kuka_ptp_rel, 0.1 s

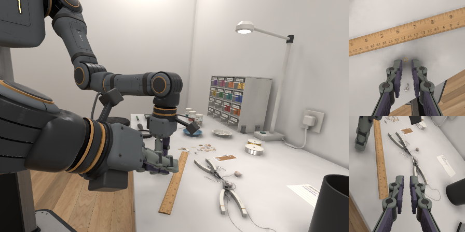R joints 50 -7 25 60 -66 51, 668 56 110, 20 86 -48, 87 7 50, 10. L joints 29 -3 66 -2 -96 7, 565 196 21, -2 0 -100, 10 -100 0, 16. Torso joints 724. Camera 822 -195 272, -48 85 -22, 86 51 7

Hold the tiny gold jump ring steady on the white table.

L: PTP_REL {A1 0.16, A2 0.03, A3 -0.21, A4 -0.01, A5 0.03, A6 -3.24}
